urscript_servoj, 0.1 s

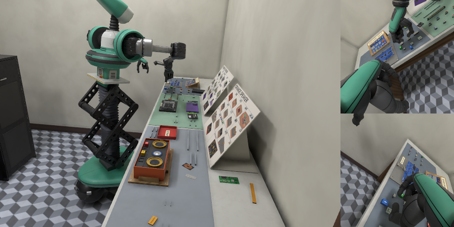R joints 93 32 -109 98 63 -37 36, 507 9 870, 0 0 -100, 70 71 0, 10, tips 18 30 106, 18 65 108, 7 44 74, -10 40 66, -21 39 59. L joints 107 83 -117 131 74 -42 12, 404 212 930, 0 0 -100, -77 64 0, 41, tips 15 -9 125, 15 -85 126, 6 -43 74, -10 -40 66, -21 -39 60. Torso joints 277. Base. Camera -709 -1466 1347, 61 70 -37, 77 -64 5
servoj([1.6185, 0.5505, -1.8978, 1.7053, 1.1057, -0.6536, 0.6217]) # right
rq_move(229) # right
set_thumb([0.018, 0.030, 0.106]) # right
set_index([0.018, 0.065, 0.108]) # right
set_middle([0.007, 0.044, 0.074]) # right
set_ring([-0.010, 0.040, 0.066]) # right
set_little([-0.021, 0.039, 0.059]) # right
servoj([1.8735, 1.4571, -2.0367, 2.2819, 1.2946, -0.7248, 0.2036]) # left
rq_move(147) # left
set_thumb([0.015, -0.009, 0.125]) # left
set_index([0.015, -0.085, 0.126]) # left
set_middle([0.006, -0.043, 0.074]) # left
set_ring([-0.010, -0.040, 0.066]) # left
set_little([-0.021, -0.039, 0.060]) # left
set_torso([0.277])
set_base([0.000, 0.000, 0.0000])

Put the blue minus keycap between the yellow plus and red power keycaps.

servoj([1.5857, 0.5399, -1.9020, 1.6862, 1.0644, -0.6359, 0.6397]) # right
rq_move(228) # right
set_index([0.017, 0.065, 0.108]) # right
set_little([-0.021, 0.039, 0.058]) # right
servoj([1.8740, 1.4572, -2.0364, 2.2839, 1.2930, -0.7258, 0.2061]) # left
rq_move(148) # left
set_index([0.015, -0.086, 0.126]) # left
set_little([-0.021, -0.039, 0.059]) # left
set_base([0.000, 0.000, 0.0001])
